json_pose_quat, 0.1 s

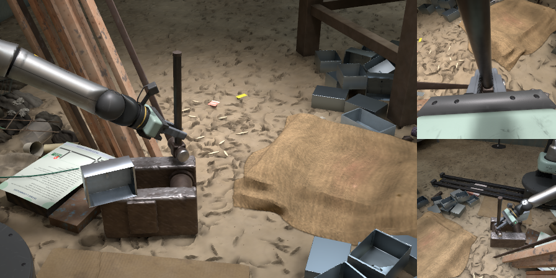R 661 -309 226, 52 -64 -57, -79 -61 -3, 21. Base. Camera -544 -697 951, 83 21 -51, 23 -97 -2
{"arm": {"position": [0.661, -0.309, 0.226], "rotation": [0.193, 0.794, -0.394, 0.421], "gripper": 0.021}, "base": [0.000, 0.000, 0.000]}

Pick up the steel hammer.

{"arm": {"position": [0.664, -0.307, 0.224], "rotation": [0.191, 0.796, -0.345, 0.460], "gripper": 0.000}}
